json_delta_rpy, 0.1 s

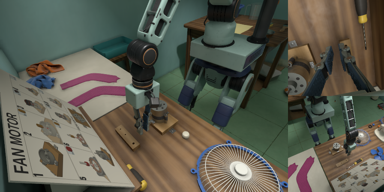R 566 49 869, 13 1 -99, 99 -2 13, 17. Base. Camera 789 385 1338, -46 -63 -63, -76 65 -10

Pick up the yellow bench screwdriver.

{"arm": {"position": {"x": 22.7, "y": 0.1, "z": -10.2}, "rotation": {"roll": -0.1, "pitch": -1.4, "yaw": 0.2}}}
